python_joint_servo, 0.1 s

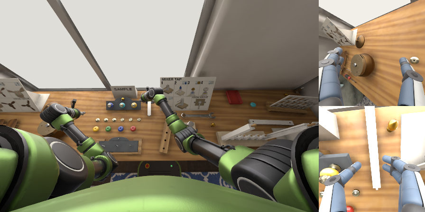R joints -28 23 70 33 -63 102, 636 99 83, 28 1 -96, 3 -100 -1, 48, tips 0 -33 146, 12 32 146, -12 32 147. L joints 48 4 115 18 -100 33, 482 591 225, 46 63 -63, 7 -73 -68, 126, tips 0 75 145, 12 -74 147, -12 -74 147. Torso joints 701. Base. Head 0 60. Camera 151 2 910, 47 0 -88, 0 -100 0
right.servo_j([-0.486, 0.393, 1.228, 0.568, -1.092, 1.788])
right.gripper.move(0.048)
right.move_thumb(0.000, -0.033, 0.146)
right.move_index(0.012, 0.032, 0.146)
right.move_middle(-0.012, 0.032, 0.147)
left.servo_j([0.830, 0.063, 2.006, 0.317, -1.749, 0.582])
left.gripper.move(0.126)
left.move_thumb(0.000, 0.075, 0.145)
left.move_index(0.012, -0.074, 0.147)
left.move_middle(-0.012, -0.074, 0.147)
torso.move(0.701)
base.move(0.000, 0.000, 0.000)
head.move(0.002, 1.048)

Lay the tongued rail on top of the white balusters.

right.servo_j([-0.468, 0.414, 1.164, 0.589, -1.045, 1.718])
right.move_index(0.012, 0.031, 0.147)
left.servo_j([0.831, 0.063, 2.007, 0.317, -1.749, 0.581])
